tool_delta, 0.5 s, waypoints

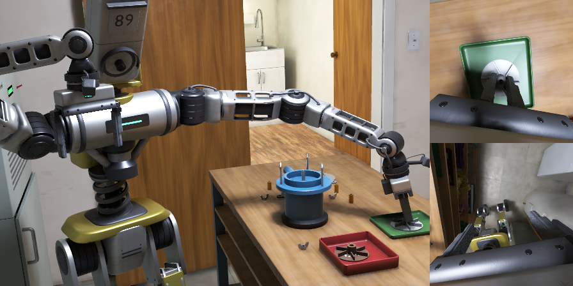R -273 273 1089, 0 100 0, -83 0 -56, 110. L 492 604 1403, 24 97 -5, -18 0 -98, 21. Base. Camera 1497, -2 25 97, 100 6 0

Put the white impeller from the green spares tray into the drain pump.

R500500500 L506500472500500500480 B500500500
